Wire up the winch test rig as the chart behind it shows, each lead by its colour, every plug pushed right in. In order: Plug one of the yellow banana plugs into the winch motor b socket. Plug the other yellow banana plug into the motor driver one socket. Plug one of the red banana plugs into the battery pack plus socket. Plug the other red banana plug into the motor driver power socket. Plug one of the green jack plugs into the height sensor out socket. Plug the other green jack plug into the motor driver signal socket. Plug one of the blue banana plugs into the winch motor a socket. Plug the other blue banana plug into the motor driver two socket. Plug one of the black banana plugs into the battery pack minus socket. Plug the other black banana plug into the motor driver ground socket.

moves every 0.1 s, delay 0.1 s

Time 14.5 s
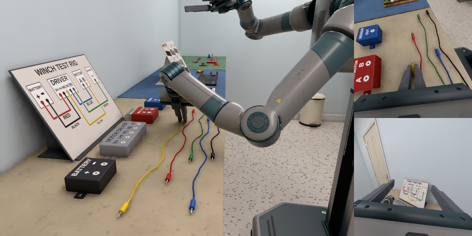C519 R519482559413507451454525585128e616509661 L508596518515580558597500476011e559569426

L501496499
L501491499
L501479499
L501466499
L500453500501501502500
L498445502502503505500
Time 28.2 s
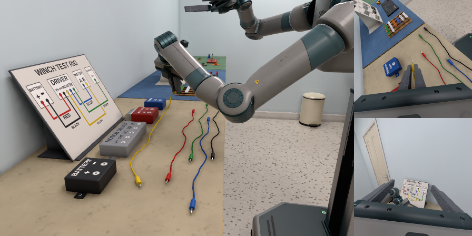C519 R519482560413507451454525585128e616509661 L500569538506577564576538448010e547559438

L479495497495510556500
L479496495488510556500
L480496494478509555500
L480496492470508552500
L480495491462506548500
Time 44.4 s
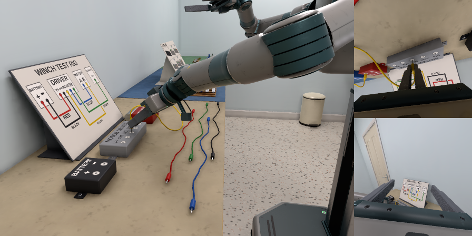C519 R519482559413507451454525585128e615510661 L463582465432562539450501413010e554511372

L502517500e497507505
L501519500
L502517500499500499500
L501517500
hold
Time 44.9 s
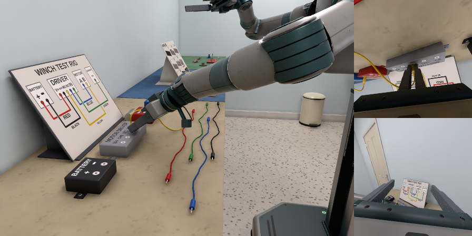C519 R519482559413507451454525585128e615510661 L463585465431561539450500413010e554513373

hold
hold
L501510500
L502506500
L502502500
L502498500
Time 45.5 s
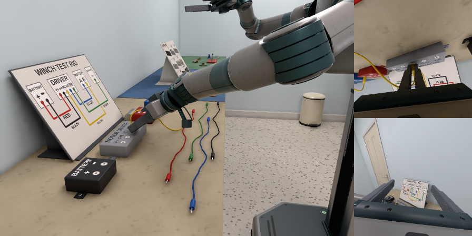C519 R519482559413507451454525585128e615510661 L463585465431561539450500413010e554513373

L502497500
hold
hold
hold
L502497500500500500511
hold
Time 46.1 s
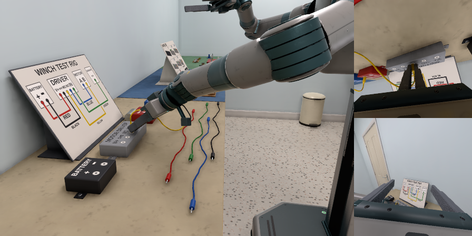C519 R519482559413507451454525585128e615510661 L463585465432563539450500413010e553512373

hold
hold
hold
L502498499
L505494497
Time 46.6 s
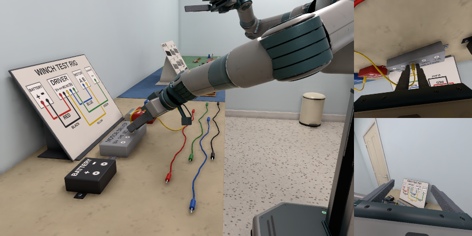C519 R519482559413507451454525585128e615510661 L463585465432563539450500413021e554512373

L512485493
L519474489
L526460486499501501500
L529451483497500501500
L528452480491501504500e519472479
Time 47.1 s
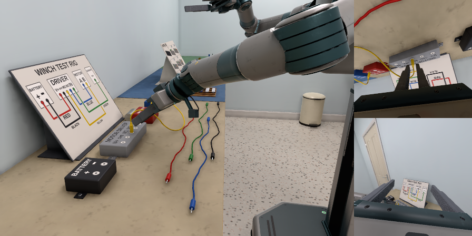C519 R519482559413507451454525585128e615510661 L470574460432563538450499413021e560506366

L525461478482501506500
L521478473467502508500
L518493469454503507500
L517505464443505503500e467487529
L518511461437506496500e457483539
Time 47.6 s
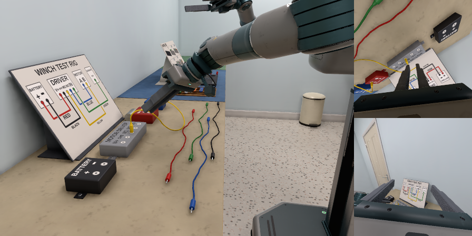C519 R519482559413507451454525585128e615510661 L479566449427568511449458425021e559499366

L519513459436508487500e453480547
L521514459438510478500e453479551
Re499501499 L523514459443512469500e459478550
L525514461449513461500e464478548
L526514462457514455500
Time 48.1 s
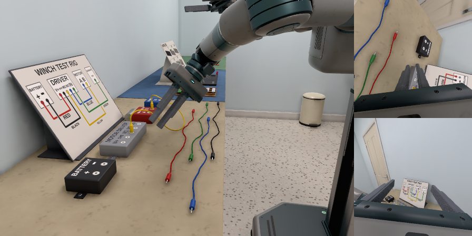C519 R519482559413507451454525585128e615510661 L486572435442574466428434477021e546492379

L527515464466514451500
L524518465476513453500
L521521467485512458500
L514524470492509469500
L509525474496506479500
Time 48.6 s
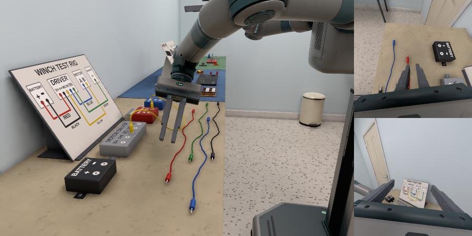C519 R519482559413507451454525585128e615510661 L494579421482579442402486512021e538488390

L504523479
L501519483
L500513489
L500507493
L501503497
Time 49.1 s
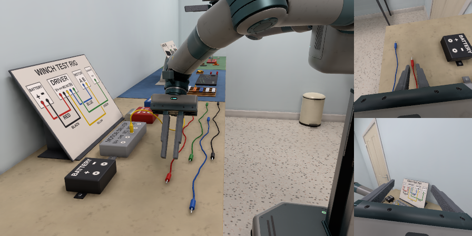C519 R519482559413507451454525585128e615510661 L495587413490580440401500516021e539491389

hold
hold
hold
L501501498
L501504495
L501510490501501499500
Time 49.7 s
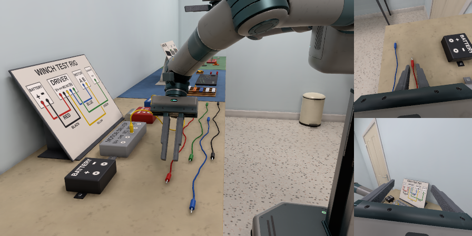C519 R519482559413507451454525585128e615510661 L496589412490580441401500516021e539492388

L500516485e502506497
L499520483
L499520484
L500515488
L500509492
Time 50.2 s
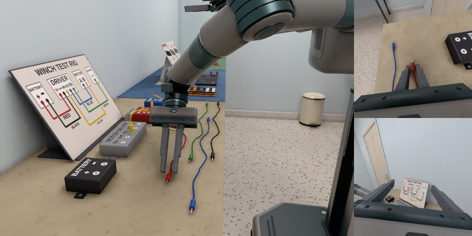C519 R519482559413507451454525585128e615510661 L495595407491580441401501517021e540494387

hold
L501501498500500501479
hold
L501500500500500500500
hold
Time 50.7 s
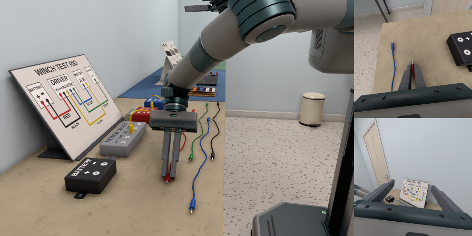C519 R519482559413507451454525585128e615510661 L495597406490580441401500517011e541496386

L501499500
L501497500
L501492500
L501479500
L500466500
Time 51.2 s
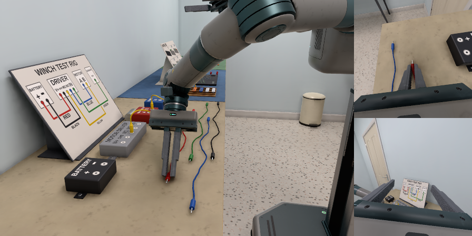C519 R519482559413507451454525585128e615510661 L495595406490580441401500517011e541495385

L499452499500499502500
L497445498500497505500e508473490
L492444495501493513500e511474487
L487448494502489521500
L480461491506485530500
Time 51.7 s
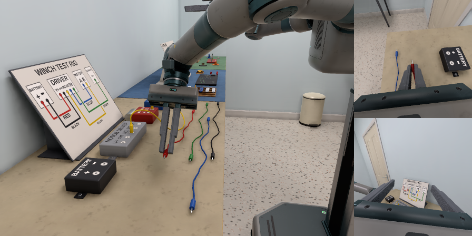C519 R519482559413507451454525585128e615510661 L493577405486580442401492513011e544487381

L474474490510481538500
L469486489516479544500
L466492489522478547500
L465495489530478546500e535517465
L465496490536479544500e539517464
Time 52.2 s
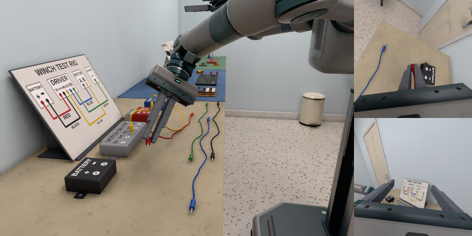C519 R519482559413507451454525585128e615510661 L482569401458575449421443480011e553487371

Re499500499 L467497491542480541500e543517464
L467497492547482537500
L467497493552483531500
L467496494555484526500
L466496495555486519500
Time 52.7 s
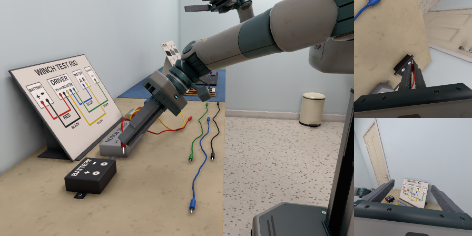C519 R519482559413507451454525585128e615510661 L468568398431569478467443425011e569494357

L465497497552489513500
L466500498543492508500
L469506500532495505500
L477514501520497502500
L485522502511498501500e486509509
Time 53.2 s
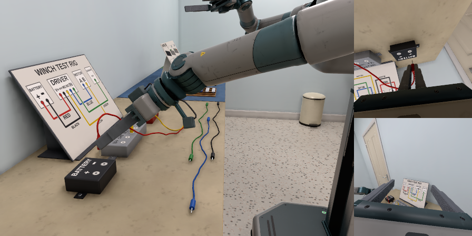C519 R519482559413507451454525585128e615510661 L453570397422562509485496401011e576498353

L492524502e486509509
L497524501e490510507
L500518500e493507505
L501512501
L501506501
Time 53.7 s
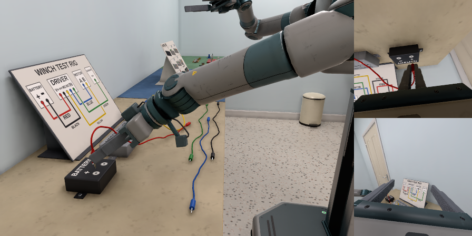C519 R519482559413507451454525585128e615510661 L451579397422561511486500401011e573501355

hold
hold
hold
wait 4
L502499501500500501500
hold
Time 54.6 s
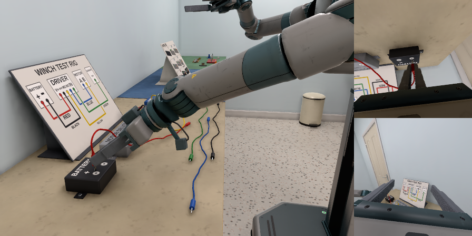C519 R519482559413507451454525585128e615510661 L451580397422562511486500401011e572501355

L502501501
L502504501500500501500
L502509501
L502513501
L501516500
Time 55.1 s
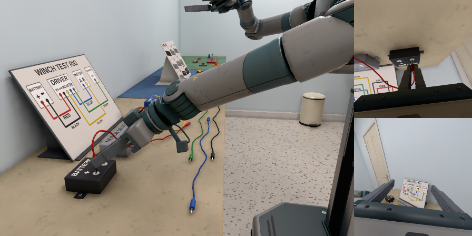C519 R519482559413507451454525585128e615510661 L451582397421561511486500401011e572503356

L502517501
L502519500
L502517500
L501517500
hold
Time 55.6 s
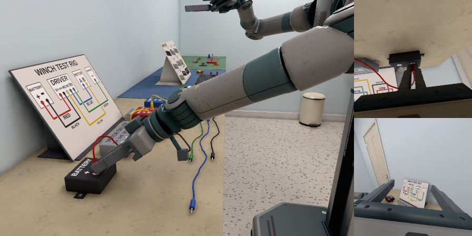C519 R519482559413507451454525585128e615510661 L451586397420559511486500401011e572506356

hold
hold
L502510500
L502507500
L502503500
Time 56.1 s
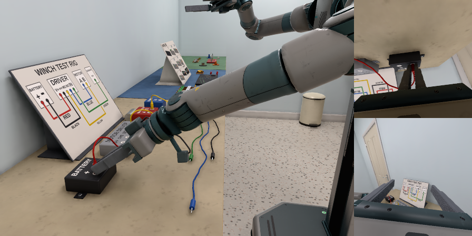C519 R519482559413507451454525585128e615510661 L451586397420559511486500401011e572506356

L502499501
L502498501
hold
hold
L502497501
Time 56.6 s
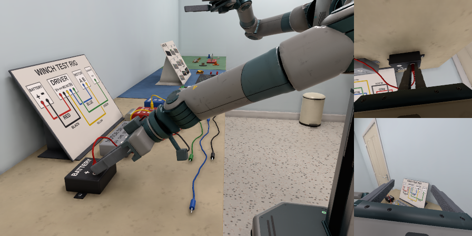C519 R519482559413507451454525585128e615510661 L451585397421560511486500401011e572505356

hold
hold
hold
L502498501501500500510
hold
L502498500
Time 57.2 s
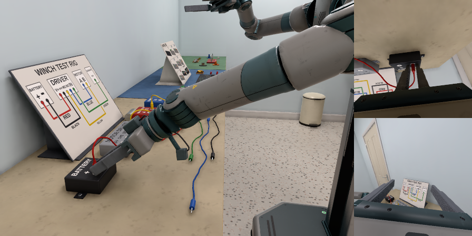C519 R519482559413507451454525585128e615510661 L451585397421560512486501401021e572505356

hold
L502498500
L504497500
L510490499
L518480498
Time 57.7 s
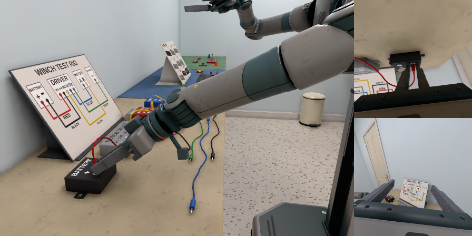C519 R519482559413507451454525585128e615510661 L452585397421561512486501401021e573505355

L526467497
L532454497
L534450503504501499500
L533453513510501497500
L530465529520500492500
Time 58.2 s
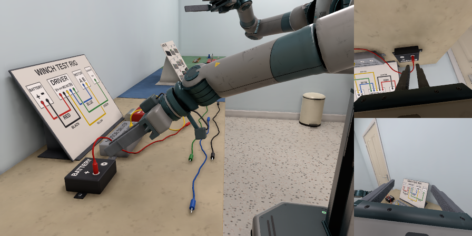C519 R519482559413507451454525585128e615510661 L462571397421561513486503401021e583499349

L528480548530500487500
L526491562537499481500
L525498569538497476500e484496506
L525501572538497472500e478499510
L527503577536495465500e469502515
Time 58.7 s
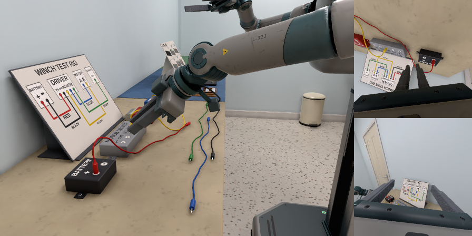C519 R519482559413507451454525585128e615510661 L474565419437567541496550413021e585496348

L531504584535494458500
L534504591531492451500
L536504592525491447500
L538504592516490445500
L538504590508489444500e434499552
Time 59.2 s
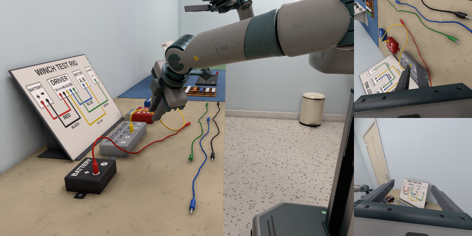C519 R519482559413507451454525585128e615510661 L485567449473573563541568439021e572497356

L537504586500488446500e431495562
L536504582493487449500e433490568
L533506572489488457500
L528508562487489465500
L522509547488492476500
